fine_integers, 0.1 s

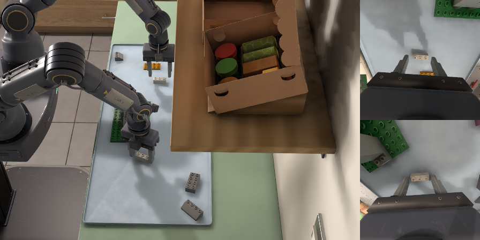R 486 -173 29, 0 0 -100, 92 -39 0, 59. L 527 198 57, 0 0 -100, -100 3 0, 59. Base. Camera 646 -1363 1449, -2 69 -72, 100 2 -1
48559,-17274,2936,-26185,-17354,-43,5948,52691,19786,5662,21814,-22553,39,5948,0,0,0

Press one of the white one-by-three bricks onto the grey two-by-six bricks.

48570,-17274,2592,-26186,-17354,-63,5948,52684,19825,5695,21811,-22551,40,5948,20,-3,1
